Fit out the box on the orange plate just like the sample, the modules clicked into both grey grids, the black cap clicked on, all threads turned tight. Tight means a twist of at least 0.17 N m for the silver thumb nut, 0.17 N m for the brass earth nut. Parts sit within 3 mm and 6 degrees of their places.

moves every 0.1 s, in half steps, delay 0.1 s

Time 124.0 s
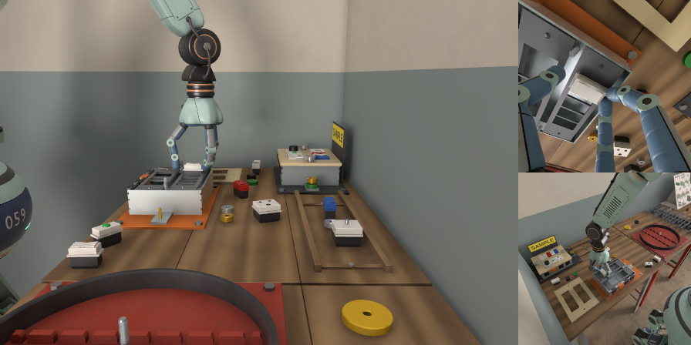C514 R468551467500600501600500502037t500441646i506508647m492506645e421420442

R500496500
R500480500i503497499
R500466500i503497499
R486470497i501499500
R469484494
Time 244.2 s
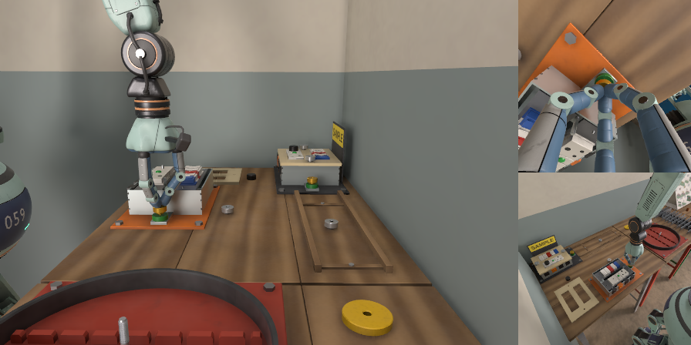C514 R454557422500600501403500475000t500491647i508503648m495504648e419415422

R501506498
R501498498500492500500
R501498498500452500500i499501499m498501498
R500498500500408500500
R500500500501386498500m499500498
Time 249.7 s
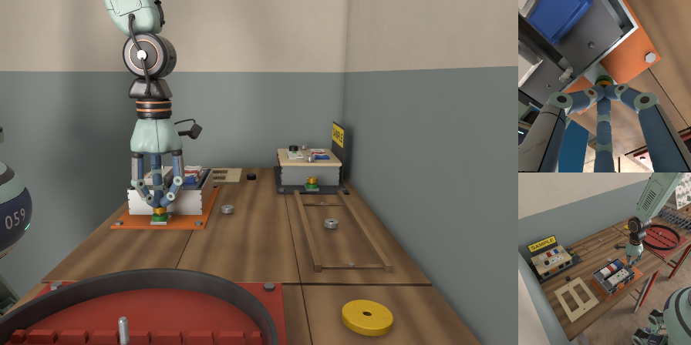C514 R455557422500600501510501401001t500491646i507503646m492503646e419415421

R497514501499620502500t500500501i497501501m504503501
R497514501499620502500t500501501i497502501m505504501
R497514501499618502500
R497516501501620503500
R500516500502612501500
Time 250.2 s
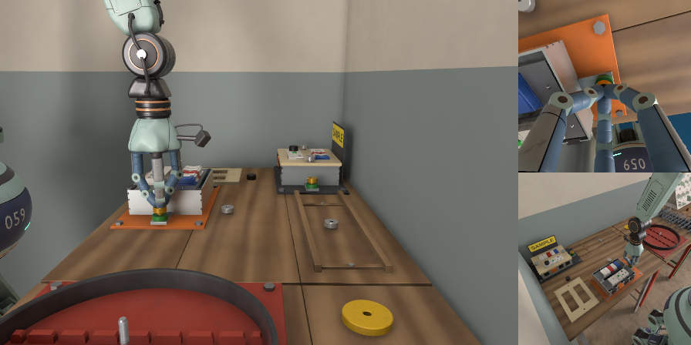C514 R455557422500600501416501446000t500491647i508503647m493503647e419415422

R500516500500570500500
R500516500499528502500t500501499i499502499m500501499
Ri498503498m499501498
Ri498504498m499501498
R497512501t500501500i497503498m500500498
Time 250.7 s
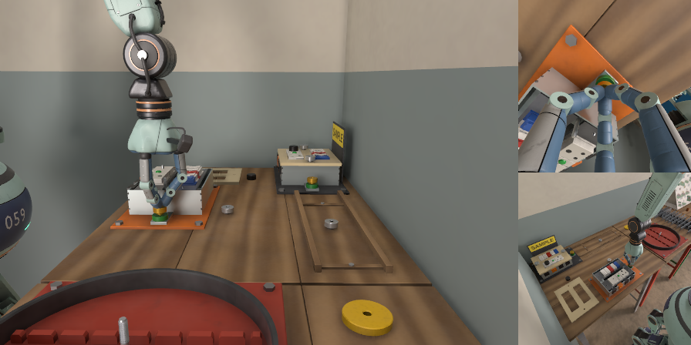C514 R455557422500600501403500475001t500492646i508505646m492505646e419415422

R496502500t500500501i496502499m501498499
R494494499500492500500t500499502i498500501m501498501
R496494500500452500500t500499502i500498501m501499501
R500496500500408500500t500500501
R502500501500386500500t500500499i501498500
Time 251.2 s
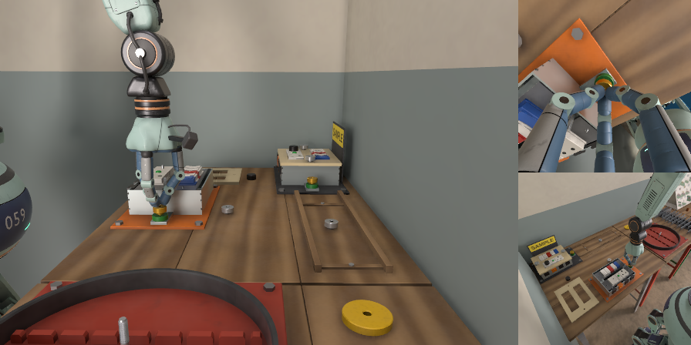C514 R454556422500600501418500443002t500491648i507506647m492504647e418415422

R500500500500382500500
R500500500500382500500i500499500
R500500500501382498500
R500502500503382499500
R500502500500382500500
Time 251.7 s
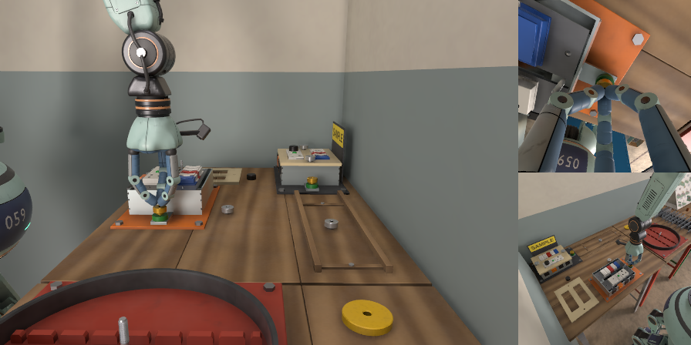C514 R454556422500600501513501401002t500491647i507505647m492504647e418415421

R500500500500380500500
R500500500500382500500
R500500500501382498500
R500500500501382498500
R498500499500382500500
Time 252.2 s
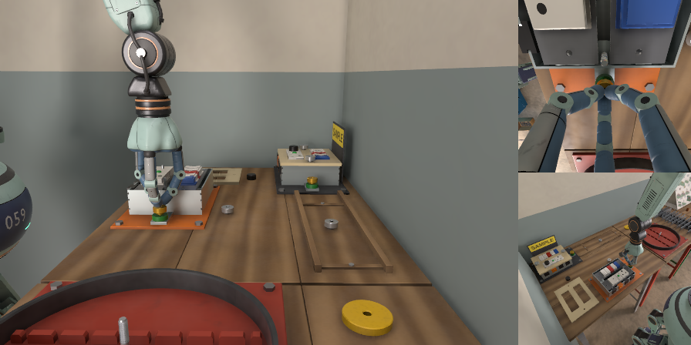C514 R455556422500600501594500467002t500491647i507505647m492504647e418415421

R500500500500382500500
R500502500500384500500
R500502500500382500500
R500500500500380500500
R500500500501382498500
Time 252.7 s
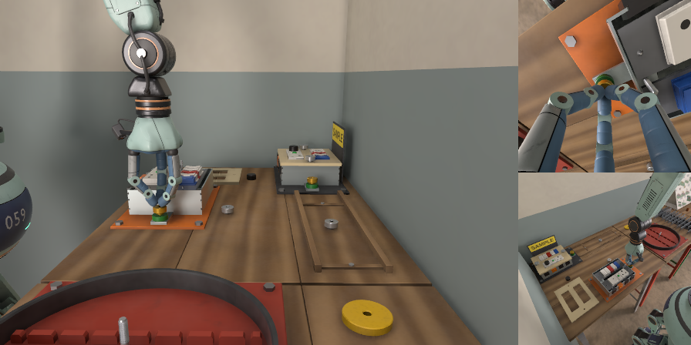C514 R454556422500600501572500569002t500491647i507505647m492504647e418415422

R500500500501382498500
R500500500500382500500
R500500500500382500500
R500500500500382500500
R500500500501384498500
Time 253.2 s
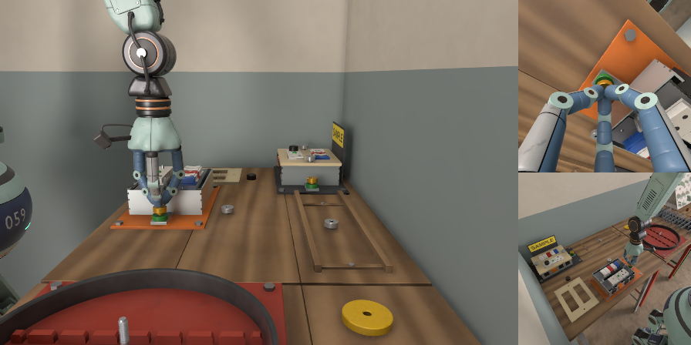C514 R454556422500600501471499596002t500491647i507505647m492504647e418415421

R500500500501382498500
R500500500501380498500
R500500500500390500500
R500500500500432500500
hold
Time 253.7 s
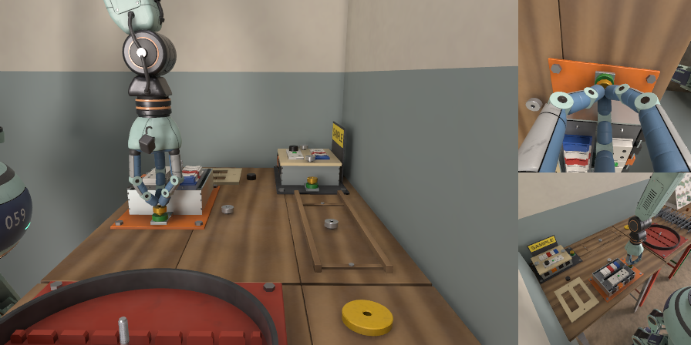C514 R455556422500600501405499532002t500491647i507505647m492504647e418415421

R498500499500496500500
hold
hold
R500510500
R500518500500508500500
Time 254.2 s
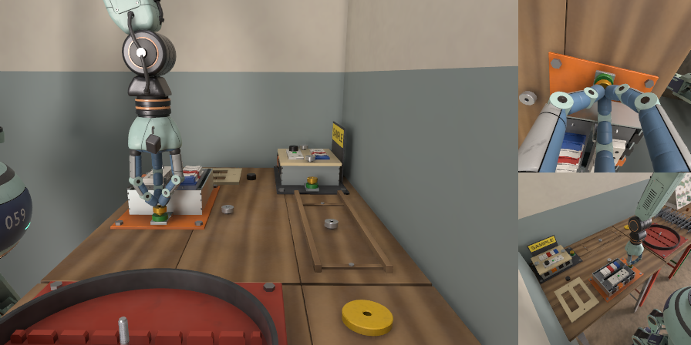C514 R454557422500600501405499530002t500491647i507505647m492504647e419415421

R502514501500550500500t500501500
R500514500500594500500i499498500m501499500
R500514500499614502500m502498501
R500514500499618502500t500500501i499497501m502497501
R500514500499620502500i498496500m502496500
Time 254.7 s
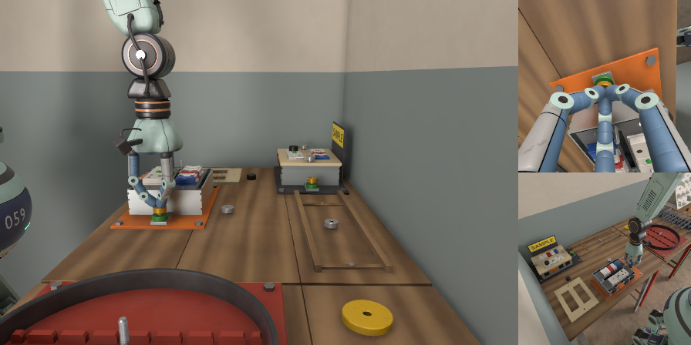C514 R454557422500600501454500589001t500492647i508504647m493505647e419415422

R500514500499620502500i498496500m502496500
R501516498501620503500i497496499m501496499
R499516497502620501500
R499516497499620502500
R499516497499618502500
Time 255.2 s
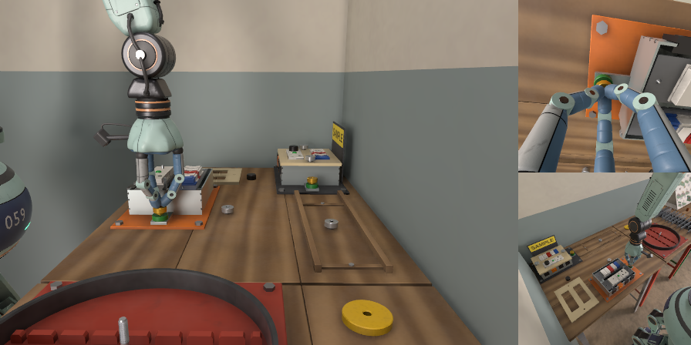C514 R455557422500600501558499581000t500492647i507504647m494504647e419415422

R499516497499618502500t500500499i499501499m499500499
R499516497499620502500i499501497
R499516497499620502500t500500498
R499514497499620502500i497501498
R498512499499620502500t500499501i498500501m498498502
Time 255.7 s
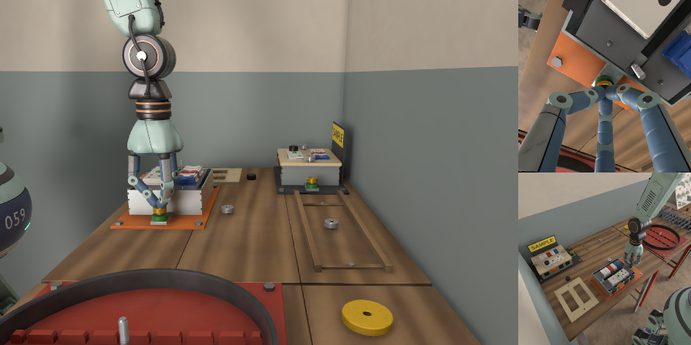C514 R455558422500600501599500485000t500492645i508505645m494505645e420416422

R498512499500618500500t500499502i499500501m497497503
R498512499500620500500t500500502i499499502m498499502
R498512499499622502500t500500502m497499502
R498514499501620503500t500500502i499500501m495499502
R498514499499618502500t500500502m498500501
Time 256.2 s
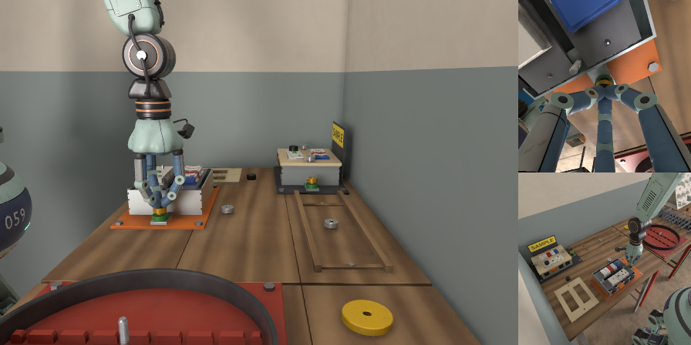C514 R455557422500600501531501405000t500492647i507504647m494504647e419415421

R498514499499618502500
R500516500499618502500t500499501i499500500m500499500
R498516499499620502500
R498516499499620502500t500498498i500499499m500499499
R498516499499620502500t500497498
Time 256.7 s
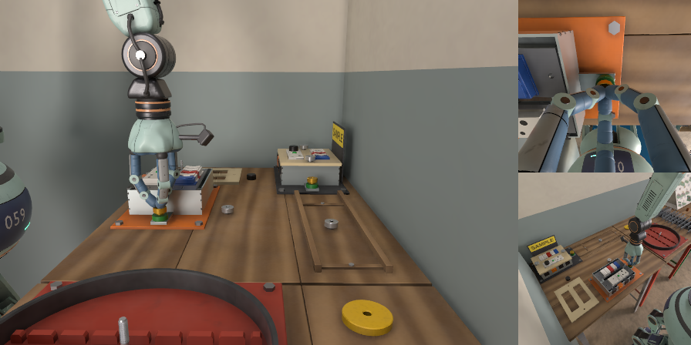C514 R454557422500600501430501428000t500492647i507504647m493504647e419415421

R500514500499614502500t500497498i499499499
R500512500499572502500m501500501
Rt500500501i498501501m501501502
R503512499t500502502i498503503m501501503
R503512499
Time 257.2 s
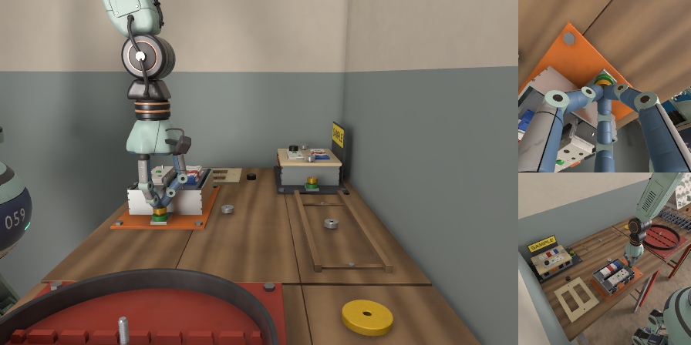C514 R454557422500600501403500474000t500490646i507503646m493504646e419415422

Rt500502501i500502501m499500501
R500506500m499500500
R500498500500494500500t500502499m498500498
R500496500500452500500t500502499m499500499
R500496500500408500500t500501499i500500499m501500499
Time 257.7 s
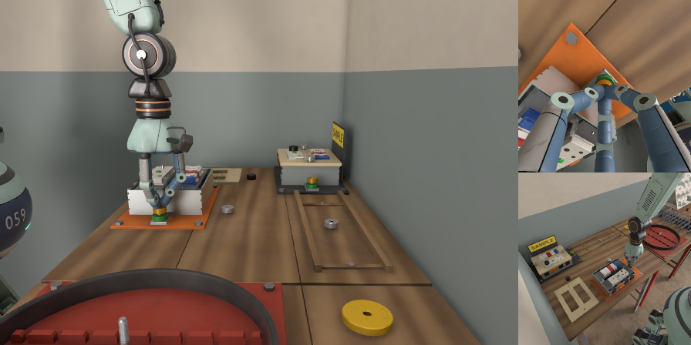C514 R454557422500600501408500460001t500492647i507505647m492505646e419415422

R500500500501386498500
R500500500501382498500m501499500
R500500500500384500500
R500500500500382500500
R500502500501382498500
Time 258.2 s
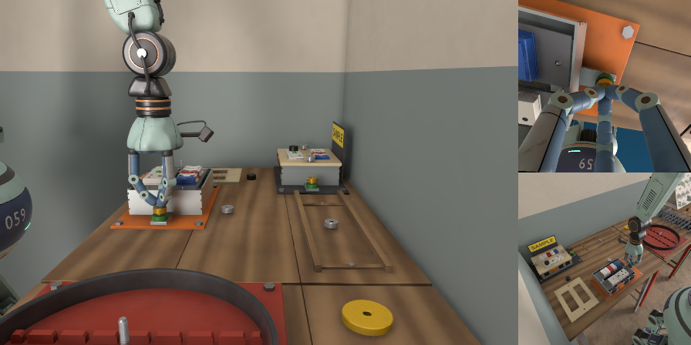C514 R454556422500600501491501400002t500492647i508505647m492505647e419415422

R498500499501382498500
R498500499500382500500
R500500500500380500500
R502502501500382500500
R500500500500382500500
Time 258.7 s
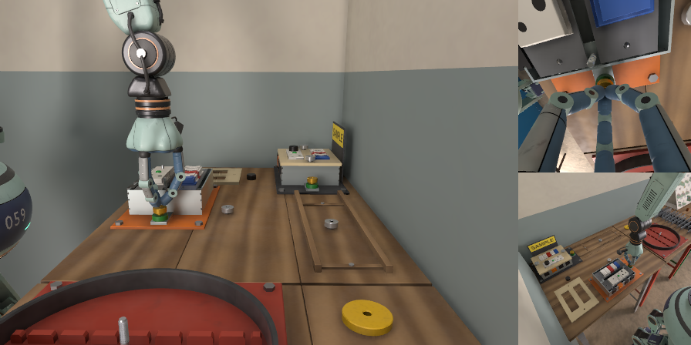C514 R454557422500600501585500448002t500492647i508505647m492505647e419415422

R500500500500382500500
R500500500501384498500
R500500500503384499500
R500500500500382500500
R500502500500382500500
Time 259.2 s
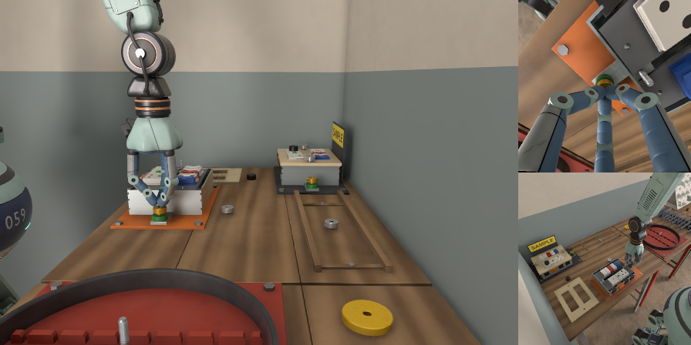C514 R454556422500600501586499552002t500492647i508505647m492505647e418415421

R500502500500382500500
R500500500500384500500
R500500500501382498500
R500500500501382498500
R498500499501380498500
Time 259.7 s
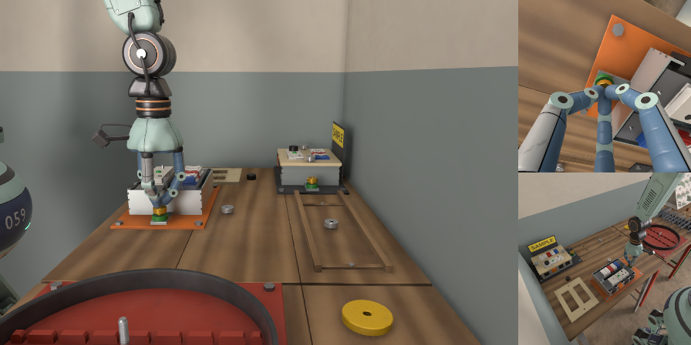C514 R454557422500600501493499600002t500492647i508505647m492505647e419415421

R500500500500382500500
R500500500500382500500
R500500500501382498500
R500500500501390498500
R500500500500430500500
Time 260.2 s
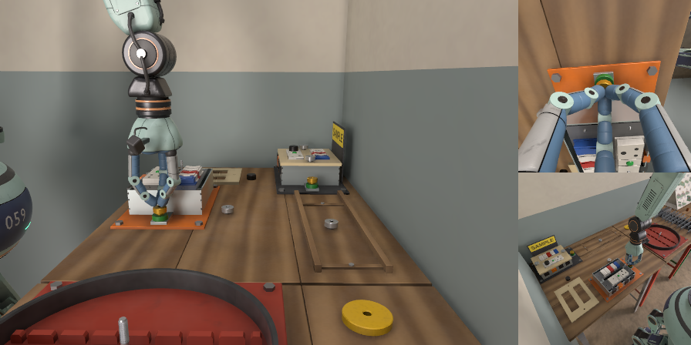C514 R454557422500600501408499540002t500492647i508505647m492505647e419415421

R500500500500476500500
hold
hold
R500510500
R500518500500508500500
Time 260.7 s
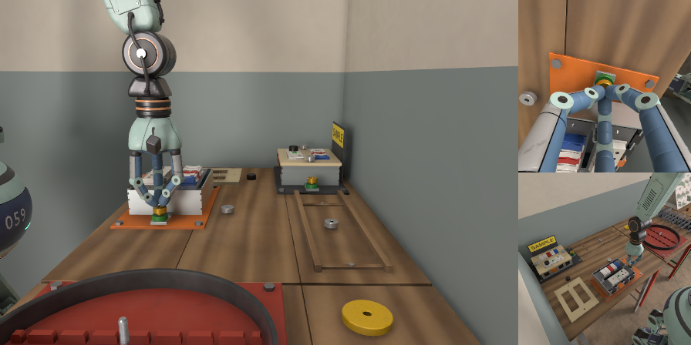C514 R454557422500600501405499530001t500492647i508505647m492505647e419415421

R500514500500550500500i499499500
R500514500499594502500t500500501
R500514500499614502500i498498501m501498501
R500514500499620502500t500499502i498497501m501497501
R500514500499620502500i497496501m501496501
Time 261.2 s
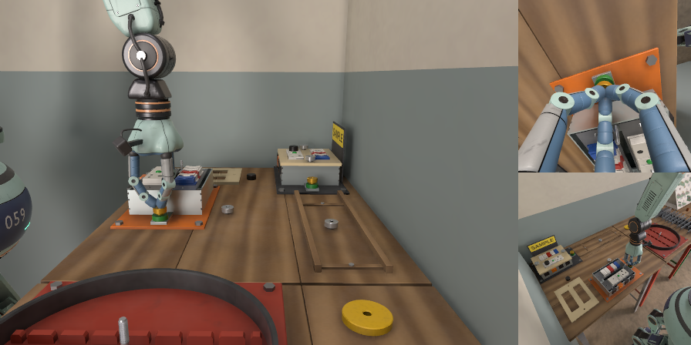C514 R454557422500600501454499589000t500492647i507504647m493505647e419415422

R500516500499618502500t500498501i497496500m501495500
R501516498500620500500t500498500i497496499
R500516496500620500500
R500516496499620502500t500501499i500501498m500501498
R500516496499620502500i500502498m499502498
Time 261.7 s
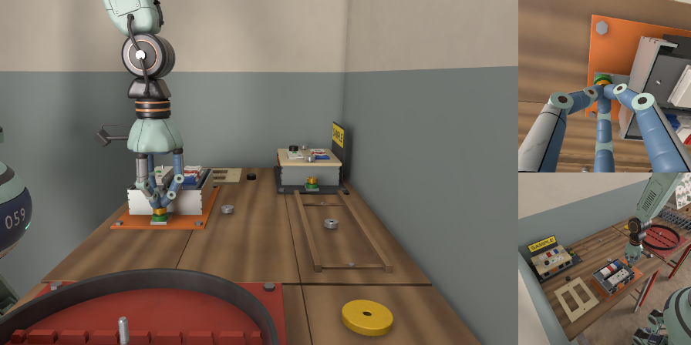C514 R454557422500600501558499581000t500491647i507503647m493503647e419415422

R499516497499620502500i500503497m499503497
R500514500500620500500t500501500i499502498m498501498
R502512501500620500500t500499501i498501499m499499500
R504512500500620500500t500497503i499499501m501498501
R504510500500620500500t500494505i499498502m501498502
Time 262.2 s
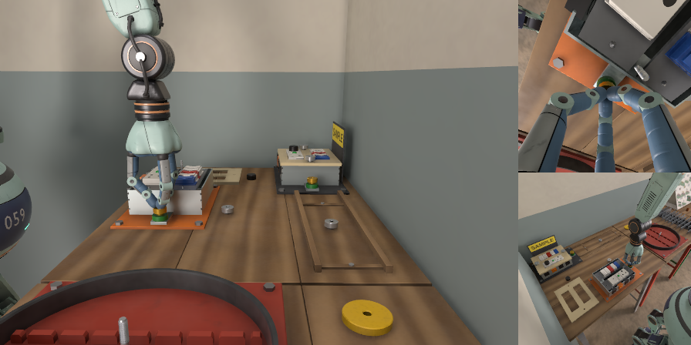C514 R454558422500600501599500485001t500494645i507506645m492506645e420416422

R503512499500620500500t500493506
R503514499500618500500t500491506
R503514499500620500500t500490504i500499500
R503516499500622500500
R501516498499620502500t500490501
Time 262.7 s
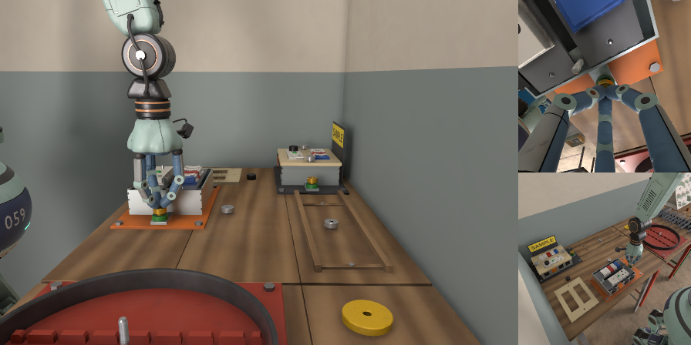C514 R454557422500600501532501405002t500492647i508505647m492505647e419415421

R500516500499620502500t500491500m501499499
R502516501497620501500t500492500i498499500m502499500
R501514503497620501500t500496500
R501514503499620502500t500502501i498502501m503499501
R502514501500618500500t500506500i498504501m502499501
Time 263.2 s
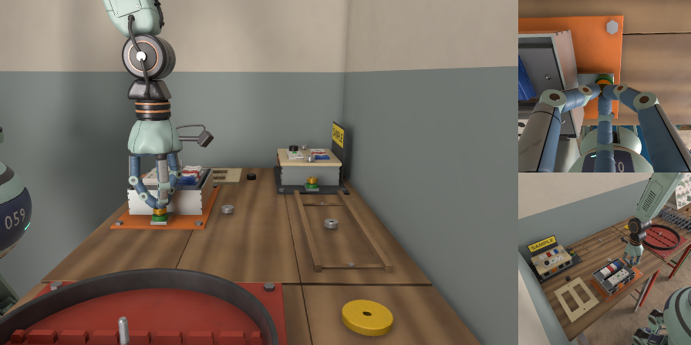C514 R454558422500600501430500429004t500486647i507502646m494504646e420416421

R502514501500612500500i498506502
R502514501500572500500
Rt500505499i500502500m498499500
R500516500500506500500t500507498i500503499m497497499
Rt500509497i500504499m496495499
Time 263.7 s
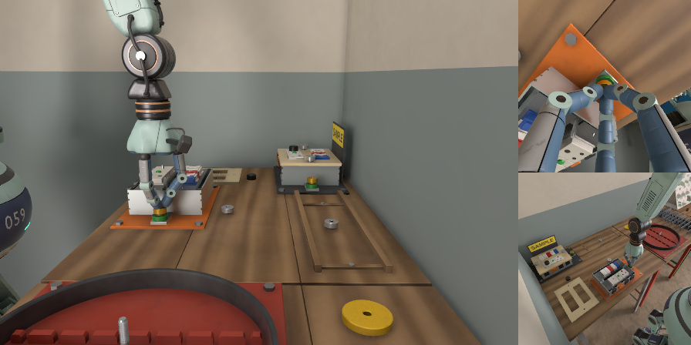C514 R455557422501600501403501474002t500490647i507504646m494507646e419415422

R498512499t500507498i500501500m499497500
R495500497t500501500i500499501m501500501
R495488497499492502500t500496501i501498501m501503501
R497478498499454502500t500495500i503500500m499504500
R498476499500412500500t500486500i510505500m490507500
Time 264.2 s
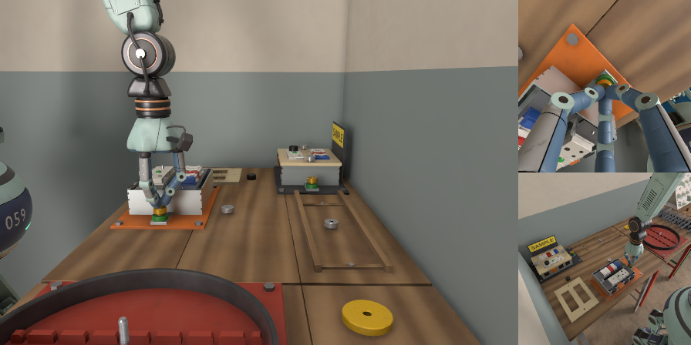C514 R454555422500600501408500461004t500489647i509505647m493507647e417414421

R500486500500390500500t500487500i512507500m488506500
R500496500500386500500t500491499m490504500
R500500500500388500500i505503500
R500502500500386500500m497500500
R500502500500386500500
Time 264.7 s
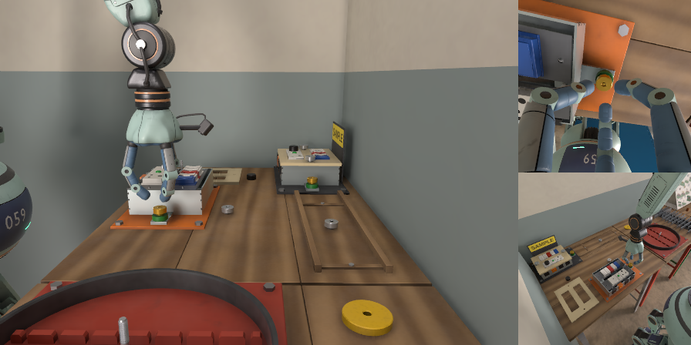C514 R454553422500600500488500401030t500477646i520511647m481512647e416413422

R500500500501386498500
R500500500503386499500
R500502500500388500500
R500506500500386500500
R500512500500394500500
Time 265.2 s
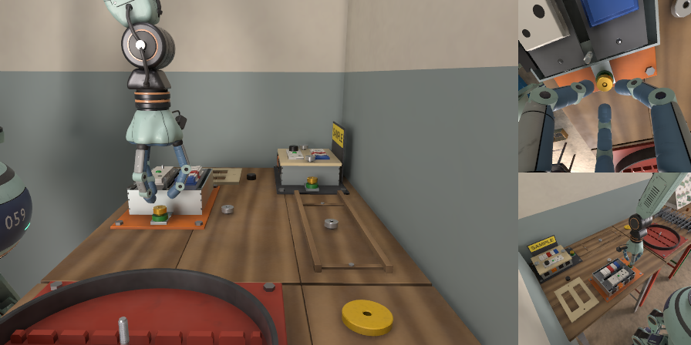C514 R454554422500600501580500440030t500477646i520511647m480512647e416413422

R500522500500432500500
R500530500
R500530500
R500526500
R500516500
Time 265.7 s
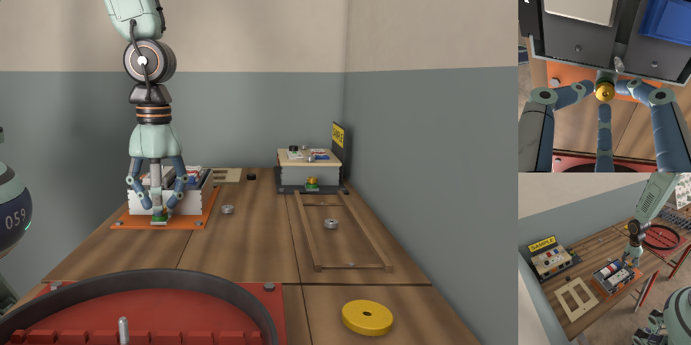C514 R455561422500600501594500467030t500477646i520511647m480512647e422417422

hold
hold
hold
Rt500505500i495498500m505497500
hold
Rt500505500i495497500m505497500
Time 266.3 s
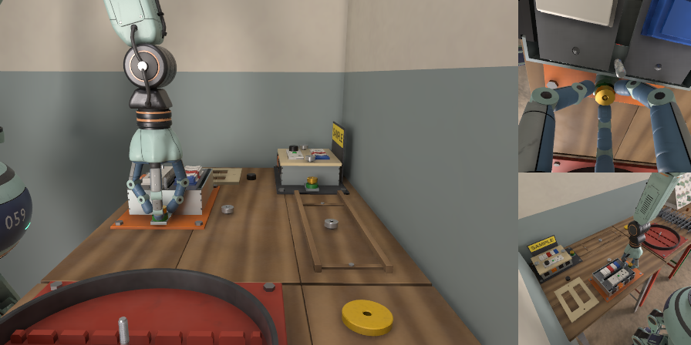C514 R455561422500600501594500466024t500480646i517510647m483510647e423418422

Rt500501500i499499499m501499499
Rt500509496i487493493m512493493
Rt500517491i478487486m521488486
Rt500521488i473484481m526485482
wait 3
R499498502500502500500
R499498502500506500500
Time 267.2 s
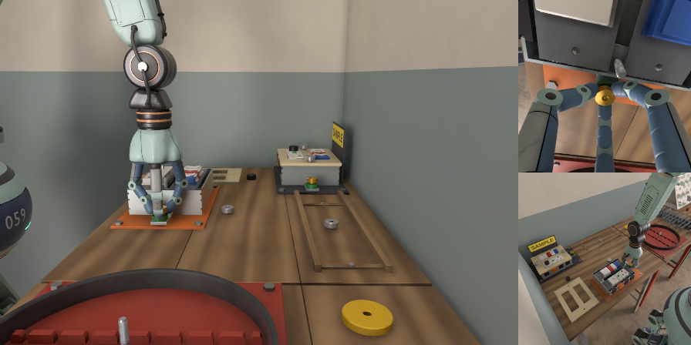C514 R454562422500600500594500466018t500483645i516509646m486508645e423418422

R500498500500510500500
R500498500500510500500t500522487i470484478m527483479
R500498500500510500500t500525485i467483475m530481476
R500498500500512500500t500527482i464481470m532479472
R500498500500512500500
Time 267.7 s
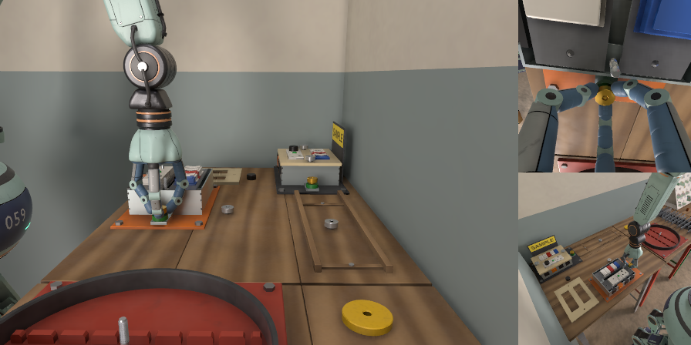C514 R454562422500600500591500457018t500483645i516508646m487509645e423418422

R499498502500510500500i464482471
R499498502500510500500t500527483i463483471m531478473
R500498500502512501500
R500498500502512501500
R500498500500510500500
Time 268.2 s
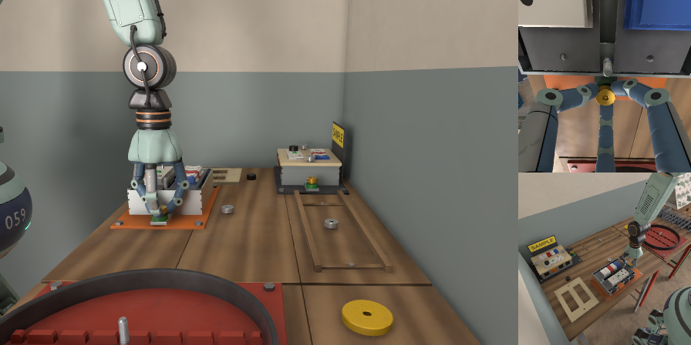C514 R454562422500600501586501449018t500484645i517508646m488510645e423418421

R502498501500512500500
R502498501500512500500
R500498500500512500500i462484470m530476473
R500498500500512500500
R500498500500512500500
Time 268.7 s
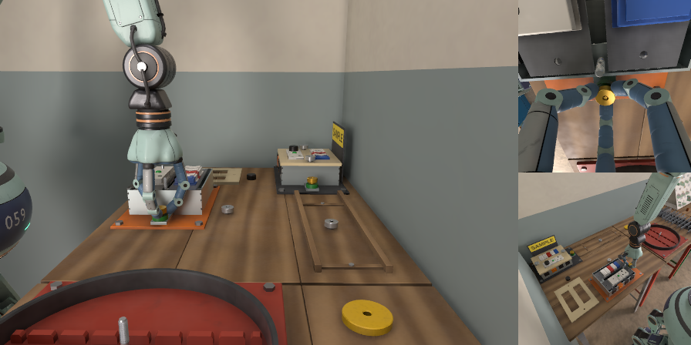C514 R454562422500600501580500441018t500484645i516508646m487509645e423418422

R500498500500510500500
R500498500500510500500
R500498500500512500500
R500498500500512500500
R500498500500512500500
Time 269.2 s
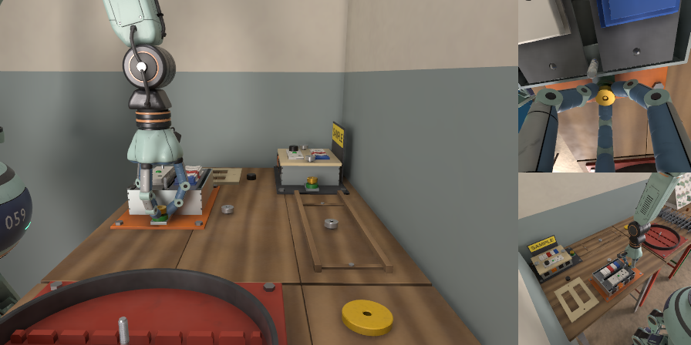C514 R454562422500600500574500433018t500484645i516508646m487509645e423418422

R500498500502512501500
R500498500502512501500
R500498500500512500500t501526483i462485470m529476473
R502498501500512500500
R502498501500510500500
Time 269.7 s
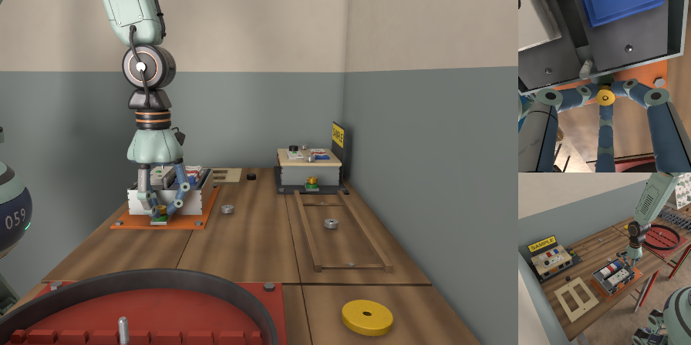C514 R454562422500600501568501426018t500484645i516508646m487510645e423418422

hold
hold
Rt501527483i461486470m528474473
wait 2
R500498500500494500500t500514493i478491488m517487489
R500498500500484500500t500500499i499500500m501500500
R500498500500478500500t500498500i502501500m498501500
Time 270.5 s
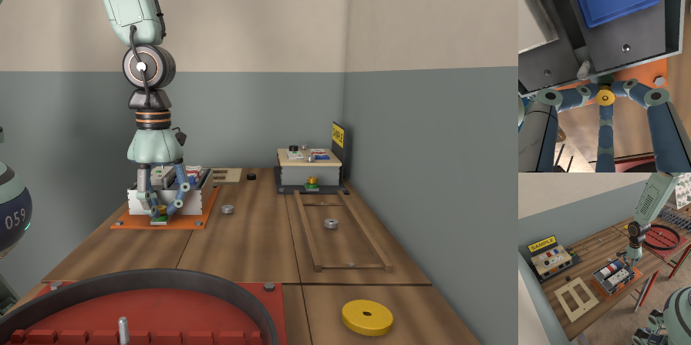C514 R454562422500600501569500428018t500483645i517508646m487510646e423418422

R500498500500476500500t500497500i503501500m498502500
R500500500502474501500
R500500500502472501500
R500500500500474500500t500501500
R500500500500474500500t500499500i500501500m497500500
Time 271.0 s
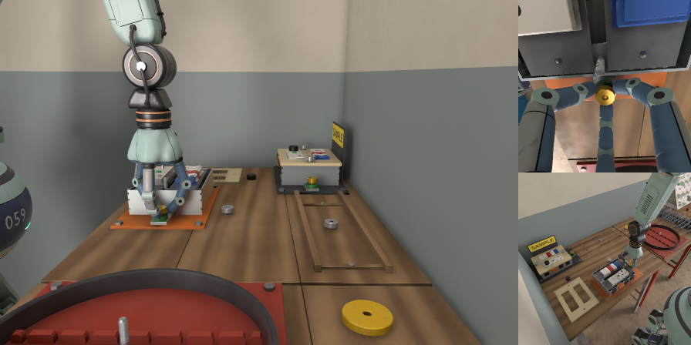C514 R454561422500600501585501447025t500480645i520509646m485512646e423418421

R500500500500476500500t500498501i500502500m496500500
R500500500500478500500
R500500500500482500500t500498501m498500501
R500500500500486500500i501501500
R500500500500492500500m499500500
